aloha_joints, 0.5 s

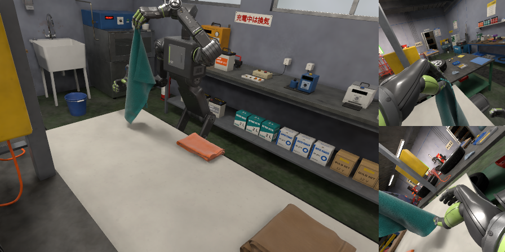R joints -14 13 13 116 91 -45 18, 423 -171 993, 27 96 -4, 96 -27 3, 46, tips 15 16 124, 21 77 125, 4 78 126, -12 79 122, -27 81 110. L joints 111 44 -57 109 80 -73 66, 453 66 1409, 30 -53 -79, -88 16 -45, 0, tips 15 -45 122, 21 -55 125, 4 -55 124, -12 -50 122, -27 -52 109. Torso joints 474. Base. Camera 1216 1193 1549, -65 -59 -47, -70 71 8
[1.944, 0.762, -1.003, 1.910, 1.393, -1.276, 1.154, 0.00, 0.015, -0.045, 0.122, 0.021, -0.055, 0.125, 0.004, -0.055, 0.124, -0.012, -0.050, 0.122, -0.027, -0.052, 0.109, -0.251, 0.227, 0.235, 2.031, 1.588, -0.793, 0.312, 0.48, 0.015, 0.016, 0.124, 0.021, 0.077, 0.125, 0.004, 0.078, 0.126, -0.012, 0.079, 0.122, -0.027, 0.081, 0.110, 0.474, 0.000, 0.000, 0.000]

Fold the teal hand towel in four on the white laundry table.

[1.944, 0.762, -1.003, 1.910, 1.393, -1.276, 1.154, 0.00, 0.021, -0.081, 0.099, 0.020, -0.032, 0.113, 0.004, -0.046, 0.119, -0.012, -0.051, 0.122, -0.027, -0.052, 0.109, -0.252, 0.227, 0.235, 2.031, 1.588, -0.793, 0.312, 0.48, 0.015, 0.016, 0.124, 0.021, 0.078, 0.125, 0.004, 0.078, 0.126, -0.012, 0.079, 0.122, -0.027, 0.081, 0.110, 0.474, 0.000, 0.000, 0.000]
